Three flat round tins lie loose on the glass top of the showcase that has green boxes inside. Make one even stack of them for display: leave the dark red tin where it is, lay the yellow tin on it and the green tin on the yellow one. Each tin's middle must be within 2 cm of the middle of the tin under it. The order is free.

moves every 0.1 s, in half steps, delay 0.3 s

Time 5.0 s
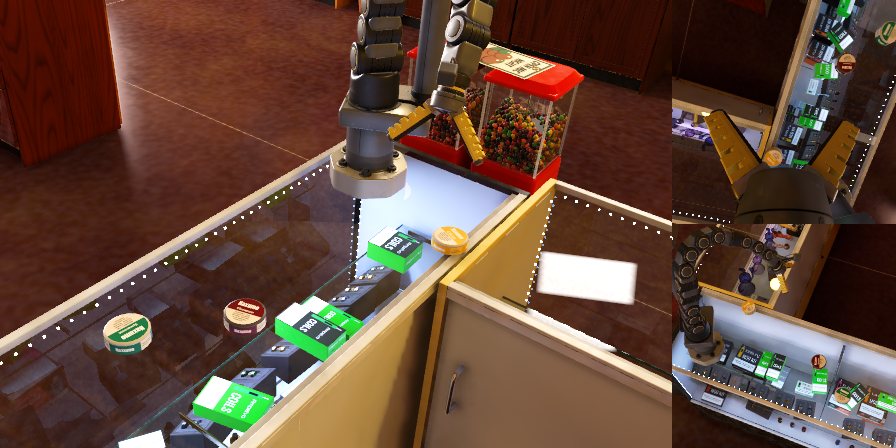C535 R543623478476586455410497543088e555548538

hold
R506508501500504500500
R518520504500508500500
R535540510500516500500
R551558519501524498500
R555568532499530497500
R554572545499532497500
R547574555501532498500
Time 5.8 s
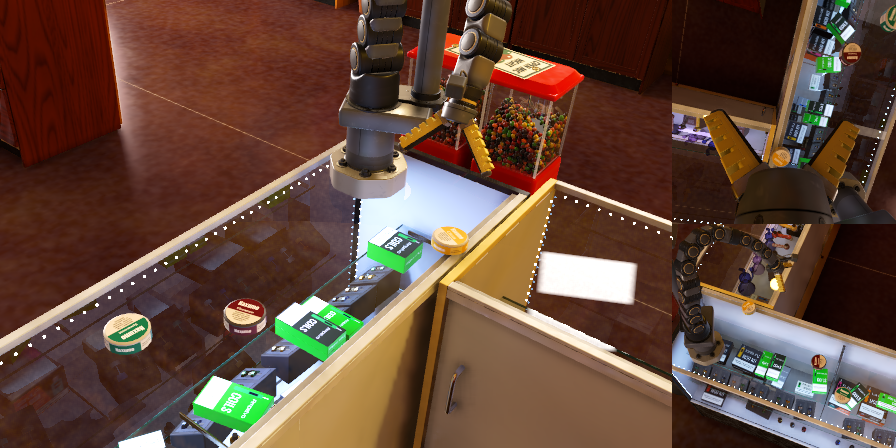C535 R549630479472586458414497551088e561552537

R540572561501532498500
R531572565498534499500
R523570568498534499500
R515572571501532498500
R509574570501532498500
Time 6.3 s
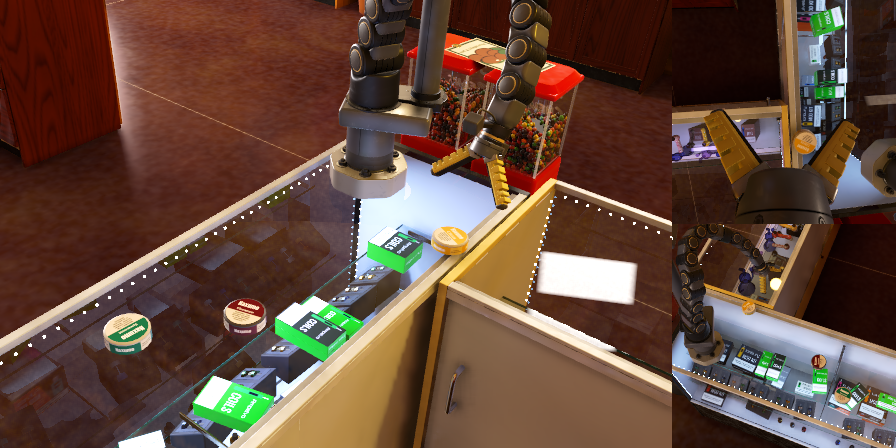C535 R561650494461586468434498575088e581568542

R505572564499530497500
R502568558499528497500
R499556546501524498500
R496540531502516501500
R496526518500510500500
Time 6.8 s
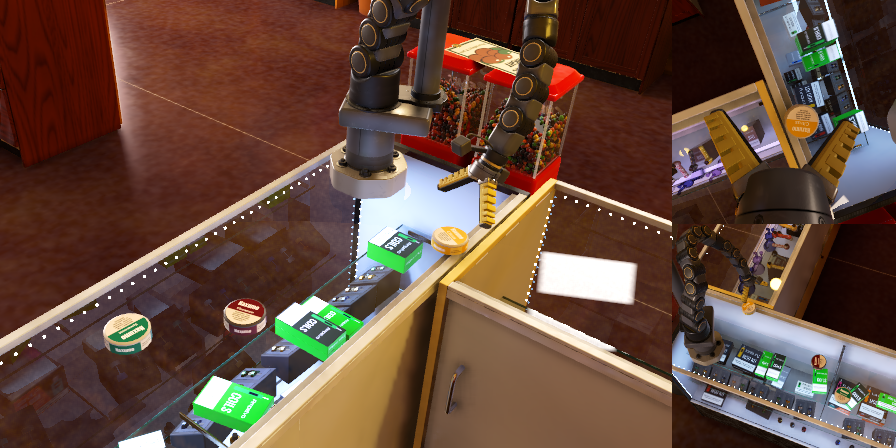C535 R564670512454586479459500591088e593584549

R498518510500506500500
R499510506500504500500
hold
hold
R500502500
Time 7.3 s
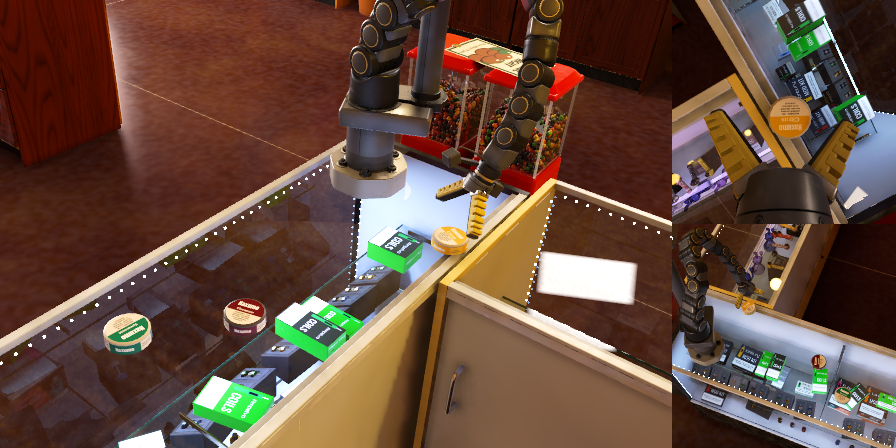C535 R564679519452586485471500596088e596592550

R499512506
R498524510
R497536512
R499542513
R500538509
R498528504503500499486
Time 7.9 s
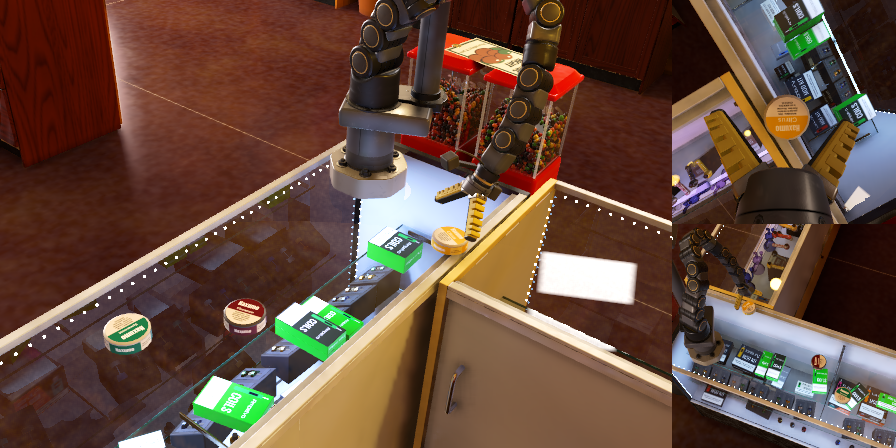C535 R563681521452586485471500596088e597595550

R500518500
R500512500500498500500
R500506500
hold
R500500500500500500479
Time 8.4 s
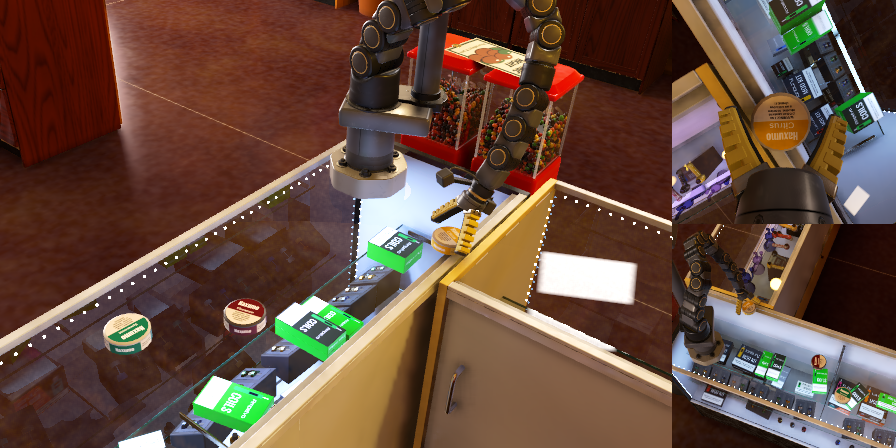C535 R563690523452587486471499596075e598603548

hold
R500500500
hold
hold
R500500500500500500490
